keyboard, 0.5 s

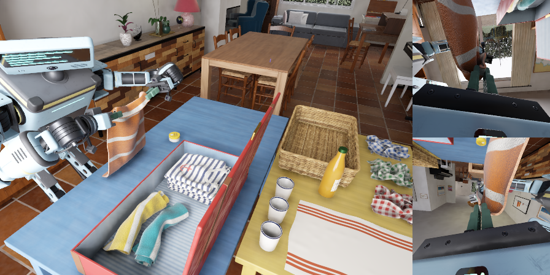R -299 439 817, 41 18 89, -88 32 35, 5. L -225 436 972, -43 17 -88, 82 -32 -47, 10. Base. Camera 740, 2 54 84, 100 -4 0

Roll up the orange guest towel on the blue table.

R> r13 s2 i12 e5 j26 x5 L> d1 r11 i13 q5 j25 x5
